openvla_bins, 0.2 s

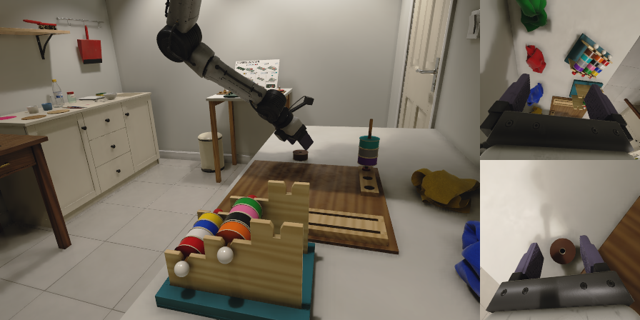R 202 -63 980, 61 59 53, 45 29 -85, 64. L 135 -51 -15, 6 94 35, -95 -6 31, 94. Base. Camera 356, -6 -94 -35

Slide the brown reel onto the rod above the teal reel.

129 140 133 128 128 128 173 128 128 128 128 128 128 255 128 128 128
